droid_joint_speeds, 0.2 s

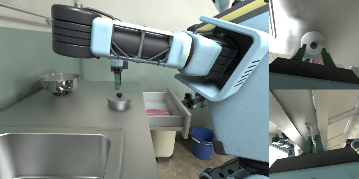R joints 28 58 -47 110 140 -31 -10, 355 -146 804, 23 94 -24, -17 -20 -97, 12. L joints 132 66 -103 121 99 -90 105, 412 309 1014, 0 1 -100, 77 -64 -1, 52. Torso joints 437. Base. Camera -118 658 1205, 72 -61 -32, -64 -77 3

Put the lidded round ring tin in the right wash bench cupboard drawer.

[0.00, 0.00, 0.00, 0.00, 0.00, 0.00, 0.00, 1.00, -0.17, 0.02, -0.06, 0.08, -0.18, 0.16, 0.06, 0.52, 0.000, 0.000, 0.000, 0.00]
